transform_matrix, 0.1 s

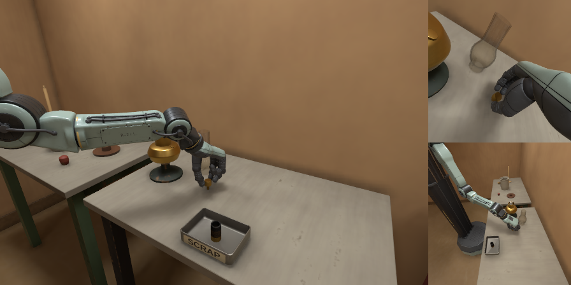R 666 -166 43, 0 0 -100, 100 0 0, 29, tips 19 32 149, 30 80 150, 8 80 150, -13 49 80. Camera 212 -694 463, 63 68 -38, 73 -68 -1
matrix: -0.004 1.000 -0.001 0.666 1.000 0.004 0.003 -0.166 0.003 -0.001 -1.000 0.043; gripper: 0.029; thumb: 0.019 0.032 0.149; index: 0.030 0.080 0.150; middle: 0.008 0.080 0.150; ring: -0.013 0.049 0.080

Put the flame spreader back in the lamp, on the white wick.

matrix: -0.004 1.000 0.001 0.666 1.000 0.004 0.003 -0.166 0.003 0.001 -1.000 0.037; gripper: 0.021; thumb: 0.019 0.035 0.149; index: 0.030 0.074 0.150; middle: 0.008 0.075 0.150
